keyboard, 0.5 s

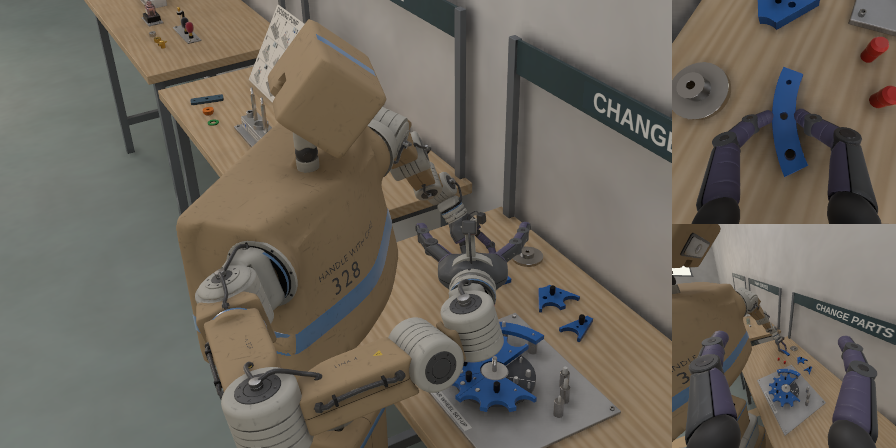R 145 727 1071, 13 7 99, 99 -2 -13, 126, tips 0 -74 146, 0 74 147. L 285 1350 1816, 47 77 -43, -67 0 -74, 22, tips 0 20 145, 0 -19 146. Base. Camera 1365, -4 55 84, 100 7 0

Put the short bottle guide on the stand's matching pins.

L> d13 r48 s65 e10 x15 index 0 0 -1
